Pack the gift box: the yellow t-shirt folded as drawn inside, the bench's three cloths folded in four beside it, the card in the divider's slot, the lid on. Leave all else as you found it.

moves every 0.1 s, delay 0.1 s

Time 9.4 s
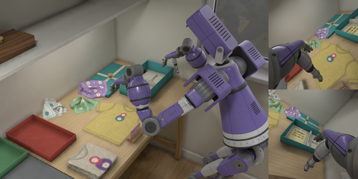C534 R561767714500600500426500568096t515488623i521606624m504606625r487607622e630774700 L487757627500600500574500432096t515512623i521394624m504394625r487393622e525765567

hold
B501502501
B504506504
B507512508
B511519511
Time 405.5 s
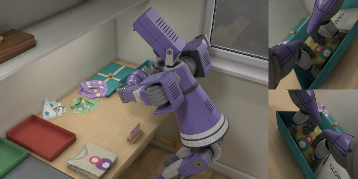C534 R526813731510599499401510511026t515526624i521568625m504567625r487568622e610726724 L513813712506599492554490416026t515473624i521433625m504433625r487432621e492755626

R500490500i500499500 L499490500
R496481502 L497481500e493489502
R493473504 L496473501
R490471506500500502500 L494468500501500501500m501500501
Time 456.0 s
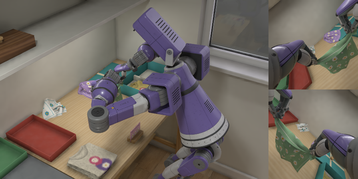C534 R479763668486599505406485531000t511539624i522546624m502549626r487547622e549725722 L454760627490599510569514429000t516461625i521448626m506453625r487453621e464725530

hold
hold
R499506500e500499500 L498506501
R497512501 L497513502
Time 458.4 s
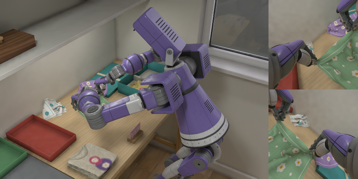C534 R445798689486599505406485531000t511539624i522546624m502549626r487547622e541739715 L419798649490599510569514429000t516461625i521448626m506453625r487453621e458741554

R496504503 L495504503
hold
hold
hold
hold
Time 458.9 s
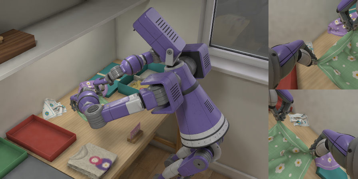C534 R444800690486599505406485531000t511539624i522546624m502549626r487547622e540740713 L417800651490599510569514429000t516461625i521448626m506453625r487453621e458742557

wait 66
R497502500 L497502500
R494505501501501501500 L493505500501499501500
R490508502501501503500 L489508501502499502500
R486509503501502504500 L486510502503498503500
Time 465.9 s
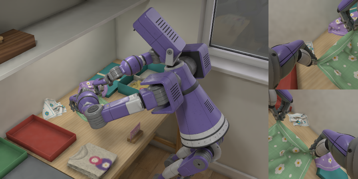C534 R442801690485599506406484531000t511539624i522546624m502549626r487547622e539741713 L415801651489599511569516429000t516461625i521448626m506453625r487453621e458742557

R485509505501502504500 L484510504503498503500
R486509506502502504500 L485509506503498503500
R486507508502501505500 L486507508504499503500
R486507509502500505500 L486507509504500504500
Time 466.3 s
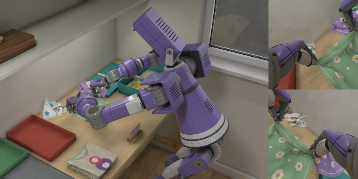C534 R436805692480598508408478533000t511539624i522546624m502549626r487547622e537745709 L409805653485598515570521432000t516461625i521448626m506453625r487453621e458745560

R485506510501500505500 L485506509503500504500
R485506509501500505500 L485506509503500503500
R488504508501500504500 L488504507503500503500
R492503505501500502500e495500496 L492503505
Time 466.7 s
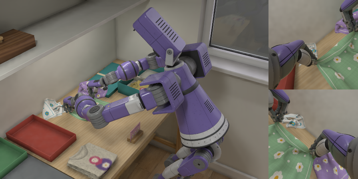C534 R430807696474596509410472533000t511539624i522546624m502549626r487547622e534748706 L403807656481596519569527433000t516461625i521448626m506453625r487453621e459748564

L496501502
R499500500501500501500 L498500501
hold
hold
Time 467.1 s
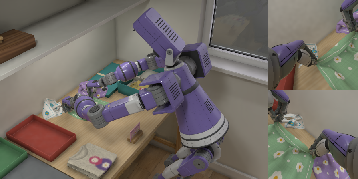C534 R428808697472595511410470532000t511539624i522546624m502549626r487547622e533748705 L401808658479596520568529433000t516461625i521448626m506453625r487453621e459749566

hold
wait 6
R501495500499500499500 L503495499500499499500e498494497
R502490499499500497500 L506489497499498498500
R505486497499500496500 L510484495497498497500
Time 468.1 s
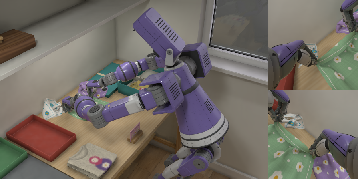C534 R428808697472595511410470532000t511539624i522546624m502549626r487547622e533747705 L401808658479596520568529433000t516461625i521448626m506453625r487453621e459749566

R508485496498500495500 L515484494496498496500
R512487496498500495500 L518484493496497496500
R514490495498500495500 L520488491497496496500
R517493492498500495500 L523490490497496496500
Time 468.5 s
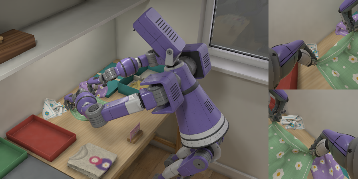C534 R432801696478597508409477533000t511539624i522546624m502549626r487547622e534743708 L407801655483597515572523435000t516461625i521448626m506453625r487453621e458745562

R519494491498500495500 L525492489496496496500
R520496491498500495500e508492509 L525495489496496496500
R519499493498500495500 L524499490497497496500
R519503492498500495500 L524503490497497496500
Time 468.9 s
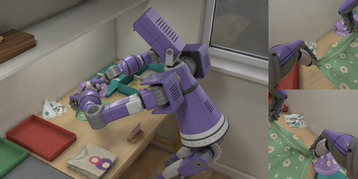C534 R440799692485599506407484534000t512539624i522546624m502549626r487547622e538740712 L417797650487599510577516438000t516461625i521448626m506453625r487453621e458743557

R519506491499500495500 L524506490497496496500e501499494
R517508492499500496500 L521509491497496496500
R516510494498500496500 L518510492497497496500
R512509495498500497500 L515510494498498497500
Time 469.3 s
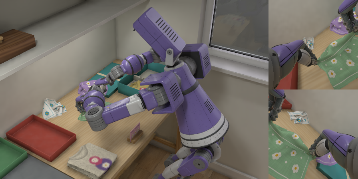C534 R447801689491599504406490534000t512539624i522546624m502549626r487547622e541740714 L427799646492600505581510442000t516461625i521448626m506453625r487453621e459743554

R509506496499500497500 L511508496498498498500
R505504498 L506504498
L502502499
hold
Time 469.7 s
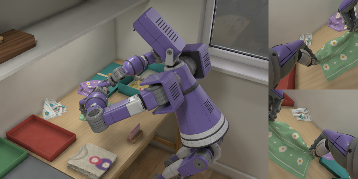C534 R452804687495600502406494534000t512539624i522546624m502549626r487547622e542741714 L432803644495600503583505444000t516461625i521448626m506453625r487453621e459745554

hold
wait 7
R505500497500500499500 L505501497500500499500
R510501495499501497500 L510502494499499497500
R515502492498502496500 L515504491497498496500
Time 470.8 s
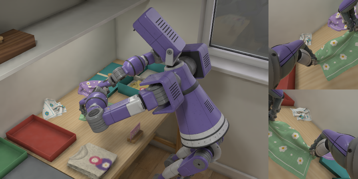C534 R452804687495600502406495534000t512539624i522546624m502549626r487547622e542741715 L433803643496600503583505444000t516461625i521448626m506453625r487453621e460745553

R517504491498502494500e502497502 L517506490496498495500
R518506490497502493500e501497502 L517509489496498494500
R517506490497503493500 L515510490496497494500
R514509492498503494500 L513511492496497494500
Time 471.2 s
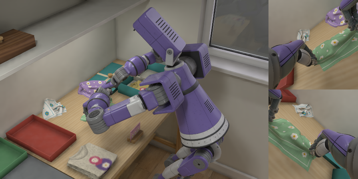C534 R459805683503600499407503537000t512539624i522547624m502549626r487547622e543741715 L439805639502600498584497446000t516461625i521448626m506452625r487453621e460746551

R511511494498503495500 L511512495497497495500
R506513497 L505513497
R501512499500501500500 L501512500500499500500
R498510501501500503500 L498510501502500503500e501502500
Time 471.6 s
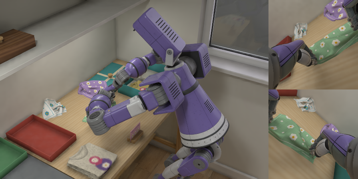C534 R464810680509599496409510540000t512539624i522547624m502549626r487547622e544743715 L444810637509599494586489450000t516461625i521448626m506452625r487453621e461748552

R497510501502500504500 L497510502503500504500
R497509503502500505500 L496508503503500505500
R496508502502500505500 L496507503503500505500
R496506503502500504500 L496504502502500504500
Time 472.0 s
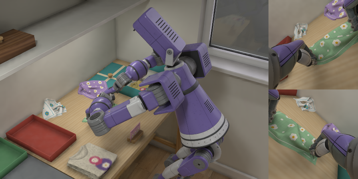C534 R463814681504600498409505540000t512539624i522547624m502549626r487547622e544746714 L443814637504600497586495450000t516461625i521448626m506452625r487453621e462749552

R497505502502500503500 L497504501502500503500
R499503501501500502500
hold
hold
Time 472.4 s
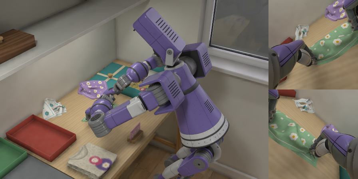C534 R462816682500600501409499541000t512539624i522547624m502549626r487547622e545748714 L441816638500600500586500450000t516461625i521448626m506452625r487453621e462751551

R501501501 L499501499
R502501502 L498501498
R503501503 L497501497
R503501503 L497501496
